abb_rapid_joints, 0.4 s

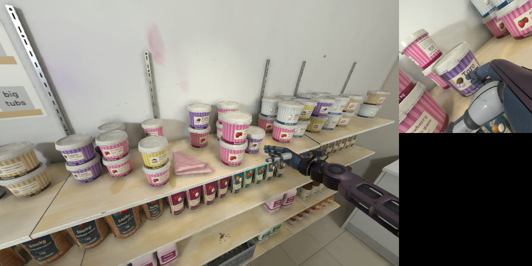R joints 74 60 -74 80 147 -21 17, 636 -209 1380, 23 96 -18, 97 -23 0, 81, tips 13 -10 103, 18 89 104, 3 89 105, -11 90 103, -23 87 86. Torso joints 934. Base. Head 7 25. Camera 143 8 1689, 90 12 -42, 13 -99 0
MoveAbsJ [73.9,59.8,-74.1,80.5,147.4,-21.3,16.8], vmax, fine, tool0;
g_MoveTo 80.6;
Set_thumb [12.8,-10.4,103.3];
Set_index [17.6,88.9,104.3];
Set_middle [3.3,89.5,105.1];
Set_ring [-10.6,89.7,102.5];
Set_little [-23.5,86.9,86.3];
Set_torso [934.4];
Set_base [0.0,0.0,0.0];
Set_head [7.3,25.0];

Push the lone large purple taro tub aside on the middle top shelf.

MoveAbsJ [73.7,57.0,-73.6,79.6,144.4,-20.4,19.0], vmax, fine, tool0;
Set_thumb [12.7,-10.4,103.3];
Set_index [17.5,88.9,104.5];
Set_middle [3.3,89.5,105.0];
Set_ring [-10.6,89.7,102.6];
Set_little [-23.7,88.5,85.9];
Set_base [0.0,-0.2,0.0];
